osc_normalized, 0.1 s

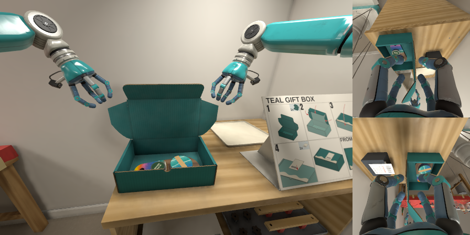R 590 -220 252, 0 41 -91, -71 64 29, 45, tips 0 -29 123, 29 0 123, 0 29 123, -29 0 123. L 591 209 256, 5 -48 -88, 76 59 -27, 45, tips 0 29 123, 29 0 123, 0 -29 123, -30 0 123. Base. Camera 170 -9 341, 93 -9 -35, -10 -100 0

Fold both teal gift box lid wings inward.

[0.000, 0.000, 0.000, 0.000, 0.000, 0.000, 0.29, 0.000, 0.000, 0.000, 0.000, 0.000, 0.000, 0.000, 0.000, 0.000, 0.000, 0.000, 0.000, 0.002, 0.000, -0.005, 0.001, 0.005, -0.001, 0.29, 0.000, 0.000, 0.000, 0.000, 0.000, 0.000, 0.000, 0.000, 0.000, 0.000, 0.000, 0.000, 0.000, 0.000, 0.000]
